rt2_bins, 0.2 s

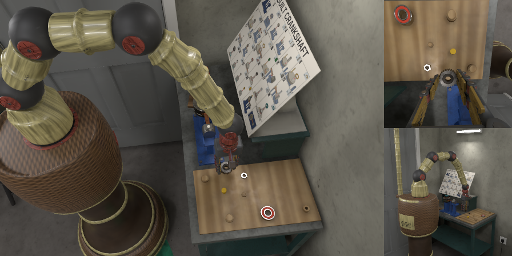R 561 -257 83, -2 1 -100, -96 28 2, 47. Base. Camera 302 -709 1096, 17 55 -82, 92 -39 -7

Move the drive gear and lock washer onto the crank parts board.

0 128 127 107 128 128 128 175 128 128 128
